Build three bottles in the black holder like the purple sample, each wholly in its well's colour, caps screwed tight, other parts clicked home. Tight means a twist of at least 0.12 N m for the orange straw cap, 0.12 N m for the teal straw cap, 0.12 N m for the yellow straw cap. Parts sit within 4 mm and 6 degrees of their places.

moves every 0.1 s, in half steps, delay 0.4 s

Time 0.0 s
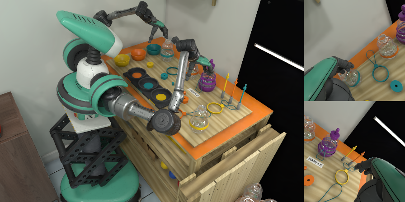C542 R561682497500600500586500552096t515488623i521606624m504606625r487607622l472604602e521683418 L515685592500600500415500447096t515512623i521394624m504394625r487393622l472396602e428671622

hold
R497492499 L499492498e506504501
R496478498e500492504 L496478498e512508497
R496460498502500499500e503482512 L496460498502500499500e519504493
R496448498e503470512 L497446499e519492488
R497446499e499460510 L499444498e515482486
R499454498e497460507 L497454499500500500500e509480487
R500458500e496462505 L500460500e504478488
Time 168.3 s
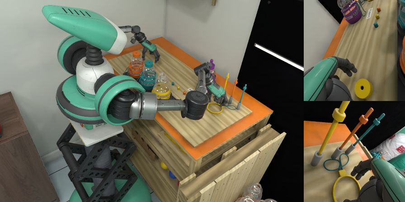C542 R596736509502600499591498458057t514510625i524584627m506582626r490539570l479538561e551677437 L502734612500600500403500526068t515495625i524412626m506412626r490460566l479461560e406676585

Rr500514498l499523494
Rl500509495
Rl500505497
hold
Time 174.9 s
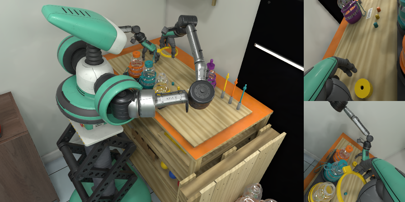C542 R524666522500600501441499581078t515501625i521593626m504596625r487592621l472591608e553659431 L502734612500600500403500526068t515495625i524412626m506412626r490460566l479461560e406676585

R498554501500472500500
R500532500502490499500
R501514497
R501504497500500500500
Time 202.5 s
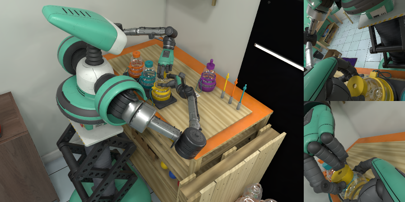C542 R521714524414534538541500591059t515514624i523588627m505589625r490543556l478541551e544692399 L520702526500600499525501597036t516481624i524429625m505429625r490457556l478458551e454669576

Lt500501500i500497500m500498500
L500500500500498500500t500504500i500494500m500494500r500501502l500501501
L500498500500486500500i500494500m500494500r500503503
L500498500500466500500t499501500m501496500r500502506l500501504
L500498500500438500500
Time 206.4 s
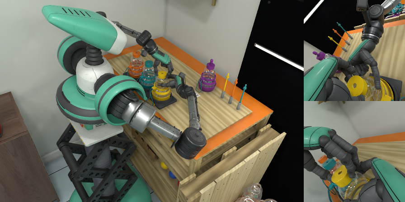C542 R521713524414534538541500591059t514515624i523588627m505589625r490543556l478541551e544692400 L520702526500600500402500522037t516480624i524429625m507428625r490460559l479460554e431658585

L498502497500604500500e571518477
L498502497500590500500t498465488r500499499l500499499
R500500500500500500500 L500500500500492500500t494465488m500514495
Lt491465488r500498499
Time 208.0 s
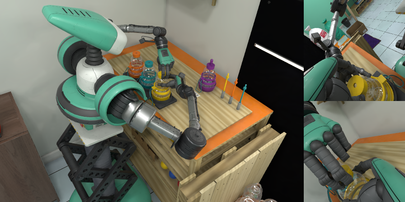C542 R521714524415535539542500591059t516514624i524588628m507588625r490543556l478541551e544692399 L520702526500600500467500594036t517480624i524428625m505429625r490457556l478458551e440666582

hold
hold
hold
R502498499t499526494i500495500m500482497 L500498500t496473493i498514497m501512497
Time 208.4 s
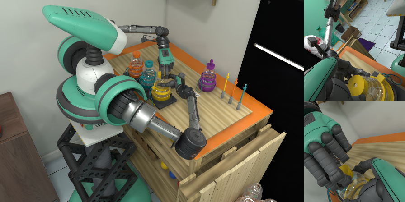C542 R521714524415534540542500591059t516514624i524588628m506588625r490543556l478541551e544692399 L520702526500600500478500597036t518480624i524428625m505430625r490457556l478458551e442667582

Rt499509499i500498500m500494500 L500496500t498491498i499505499m500504499
Rt500499500i500501500m500500501 Lt500501500i500499500m500499500
Rt500499500m500501500 Lt500501500i500499500
Rt500499500i500502501m500501500 Lt499501500i500499500m500499500
R502498499t500499500i500502501m500501500 L500496500t499502500i500498500m500498500
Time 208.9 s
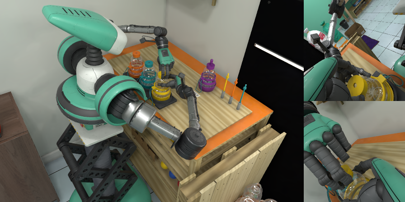C542 R521714524415534540543500590059t516514624i523588627m507588625r490543556l478541551e544691399 L520702526500600500470500595036t516480624i524428625m505429625r490457556l478458551e441667582

R513492494t500495500i500506500m500504500r500499501l500499501 L499484498t499505500i500495500m500494500r500501501l500501501
R528482487t499484499i500510498m500511499r500500503 L500468500t499507500i500492500m501491500r500501502
R544472480t499479498i500510497m500516499r500499504l500499504 L505448504500502500500t499504500i500494500r500502506l500501504
R559466477498500497500t499485499i500509498m500511500r500498507 L516442514500504500500i500498500m501497500r500501504l501502505
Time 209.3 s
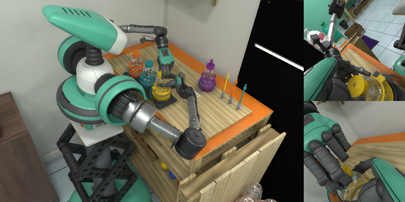C542 R521714524415534540542500591065t516510625i524591628m506591626r490543556l478541551e544691399 L520702526500600500471500596041t516483624i524426625m505427625r490457556l478458551e441667582

R581464487492500484500i500507498m500503500l501499506 L540472534500508500500t500499500r500501506l501501505e534484486
R600462498487500468500m500498500r500499505 L562516553500510500500r500501505e544500480
R609466512481500458500t500501500r500500502l501499504 L574554565500512500500r500501503l500500503e552516474
R611468518478500454500r500500501l500500502 L571568564500512500500r500500502e555522470
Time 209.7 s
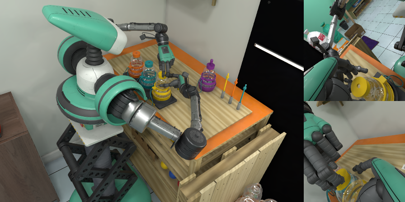C542 R526710522415535539542500591090t515495624i524599627m506603625r490542559l478540552e544690397 L521696527500600500471500596055t515489624i524418625m506419625r490458558l478460552e442665582

R608472522479500452500m500499500l500500501 L562580558501512502500r500500501
R607470520479500452500 L558584551502510499500
R605472521478500450500e519450568 L550594542502510499500
R605474521478500450500e515448569 L540602537502510499500
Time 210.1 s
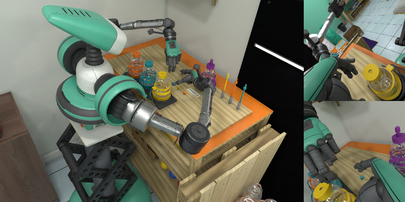C542 R546704520423553536542500591096t515489623i524605624m506605625r490540565l479539559e547683401 L531696536500600500477501597054t515488624i524418625m506418625r490460565l478461558e450664578

R606474523478500450500i500499500e509450570 L526598526502510499500
R606478523479502452500e504452571 L514590515502508499500
R605478524480500449500i500499500e500458578 L506566506502506499500
R602480523480500449500e493460575 L501544502
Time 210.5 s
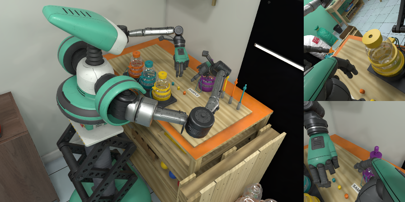C542 R569700524445579525542500591096t515490623i524606624m506604625r490540566l479539559e552674413 L543713547500600499485501599054t515488624i524418625m506418625r490460566l478461559e462670570

R593486520481500455500 L500520500
R582494517484500463500
R558506513490500476500
R534516509
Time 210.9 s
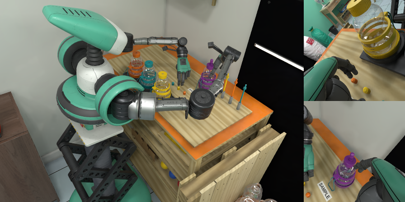C542 R592695528475596512542500591096t515490623i524604625m506604625r490540566l479539559e553665428 L547731550499600500491500600054t515488624i524418625m506418625r490460566l478461559e468677563

R514516503
R506506501
hold
R498500501
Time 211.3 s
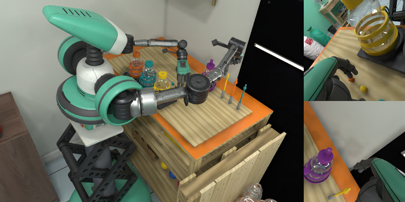C542 R609693530499600501541500591096t515490623i524604625m506604625r490540566l479539559e551659443 L547734550500600500491500600054t515488624i524418625m506418625r490460566l478461559e468678563

hold
L500500500
R500512500t500510501i500492501m500494500
R500532500t500515501i500486501m500489500
